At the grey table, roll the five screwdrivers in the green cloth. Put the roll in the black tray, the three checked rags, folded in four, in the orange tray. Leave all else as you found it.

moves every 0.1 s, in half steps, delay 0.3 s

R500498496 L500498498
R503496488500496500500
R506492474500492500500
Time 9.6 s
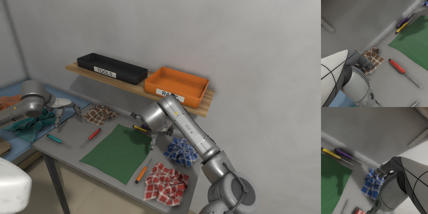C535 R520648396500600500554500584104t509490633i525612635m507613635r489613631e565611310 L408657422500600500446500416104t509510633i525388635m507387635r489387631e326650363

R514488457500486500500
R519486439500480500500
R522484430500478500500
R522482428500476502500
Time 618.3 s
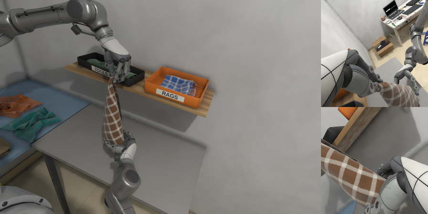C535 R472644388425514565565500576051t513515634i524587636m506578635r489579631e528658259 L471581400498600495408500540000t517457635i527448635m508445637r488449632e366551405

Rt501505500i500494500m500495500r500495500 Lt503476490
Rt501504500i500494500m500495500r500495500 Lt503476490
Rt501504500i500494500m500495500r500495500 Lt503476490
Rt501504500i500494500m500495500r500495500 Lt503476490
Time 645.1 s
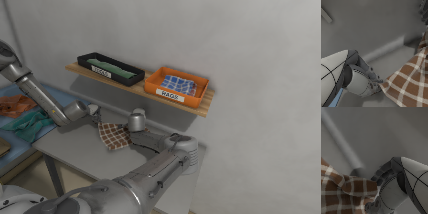C535 R494672451516591539490463592050t513518634i525584635m506584636r489584631e533604338 L435677448508598519487520403000t517457635i527448635m507447637r488449632e359575406

Lt503475490
Lt503475490
Lt503475490
Lt503475490
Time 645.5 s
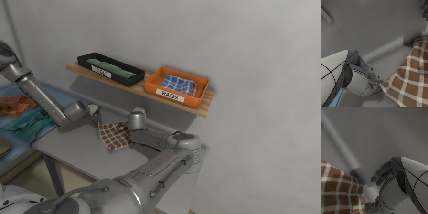C535 R494670451516591538491463593050t513518634i525584635m506584636r489584631e534603338 L435677448508598519487520403000t517457635i527448635m507447637r488449632e359575406

Lt503475490
R500496496 Lt503475490
R501492490500502500500 L498498500500502500500t503475490
R502486480500504502500e508486499 L498498500500508500500t503475490
R500478472500506504500e514482495 L496498502500512502500t503475490
R501474468498508504500 L496498504500514504500t503475490
R501472466497510506500 L495500506500514504500t503475490
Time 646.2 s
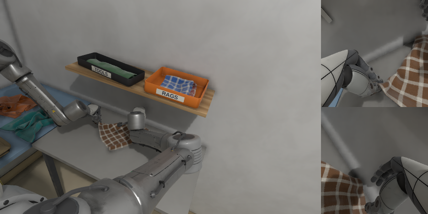C535 R494669450516591538492463593050t513518634i525584635m506584636r489584631e535602337 L435677449509598518486520403000t517457635i527448635m507447637r488449632e359575406

R499474466497510506500 L495500506498514502500t503475490
R497478466497512506500 L494500503498514502500t503475490
R493484465495514506500 L496498504498514502500t503475490
R489488461493518507500 L496498504498516504500t503475490
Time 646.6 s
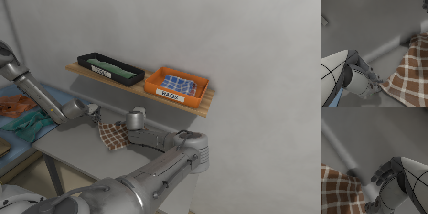C535 R494665443515592536499464593050t513518634i525584635m506584636r489584631e540598335 L434677450508598517476519405000t517457635i527448635m507446637r488449632e357574406

R487492461493520509500e500496502 L495498506498516504500t503475490e500494500
R485494461493520509500e498496504 L496498504498514502500t503475490
R485494463493520509500 L496498504498514502500t503475490
R483494460493520509500 L496500504498514502500t503475490
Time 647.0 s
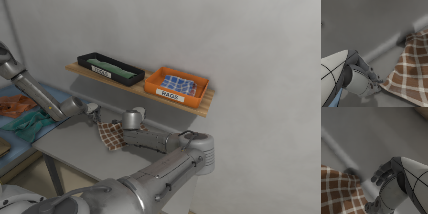C535 R492662436514594531511467594050t513518634i525584635m506584636r489584631e541597333 L433677451507599514465516408000t517457635i527448635m507446637r488449632e355573406

R483494460493520507500 L496500504500516502500t503475490
R485492461493520507500 L496498504500514502500t503475490
R485494463493520509500 L495498506498514504500t503475490
R483498466491522509500e487502511 L497498506498514504500t503475490
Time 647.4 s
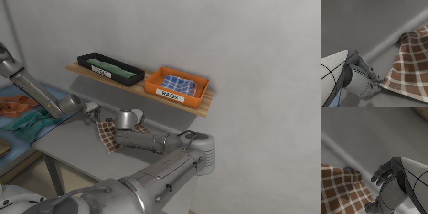C535 R489661428511596525527473592050t513518634i525584635m506584636r489584631e541598333 L432678452507599512456514411000t517457635i527448635m507446637r488449632e353572405

R479504470491522507500 L498498504498516504500t503475490
R474506474492522505500 L496500504498516502500t503475490
R472510475492522505500 L494500503498514502500t503475490
R472510477492522505500 L495500506498514502500t503475490
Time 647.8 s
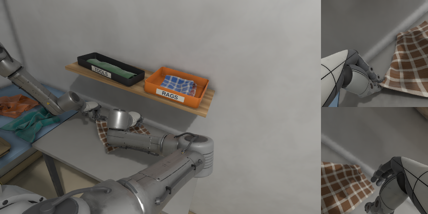C535 R486661421508598519542480588050t513518634i525584635m506584636r489584631e539599334 L431678453506599510446512416000t517457635i527448635m507446637r488449632e352572405

R472510477492522505500 L498498504500516504500t503475490
R474512478492522505500 L498498504500516504500t503475490
R474510478492522505500 L498498502498514502500t503475490
R474510478492522505500 L496500504498514502500t503475490
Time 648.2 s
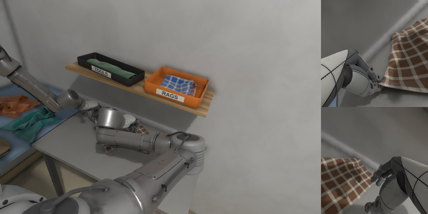C535 R480663416506599512556486581050t513518634i525584635m506584636r489584631e534604338 L430678455505600508437510423000t517457635i527448635m507446637r488449632e350572405

R472510475492524505500e465518515 L496500504498514504500t503475490
R472512475492524505500e465518513 L496498504498514504500t503475490
R476510478494520503500e467518511 L500496502498514502500t503475490
R481508482496516504500e475516508 L498498502500512502500t503475490
